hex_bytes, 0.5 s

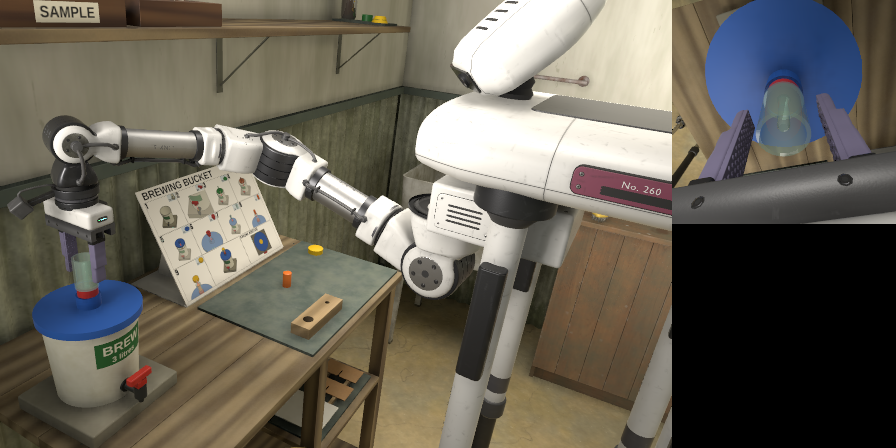R -392 453 791, 0 100 0, -88 0 48, 56. Base. Camera 722, 3 39 92, 100 -8 0

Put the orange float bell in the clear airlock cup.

7F98006628008008007D6800800800
